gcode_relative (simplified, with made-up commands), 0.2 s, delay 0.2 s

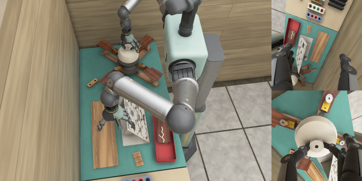R 347 -373 246, -4 -1 -100, -97 24 3, 32, tips 0 -26 144, 23 79 144, 0 24 146, -23 78 145. L 407 381 519, 0 0 -100, 94 35 0, 126, tips 0 76 145, 23 -74 147, 0 -74 147, -23 -74 147. Base. Camera 313 895 1565, -1 -56 -83, -100 2 0

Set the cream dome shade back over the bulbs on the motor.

T1 G91 G1 X-0.5 Y-1.2 Z0.0 A0.0 B0.0 C0.0 S16.6
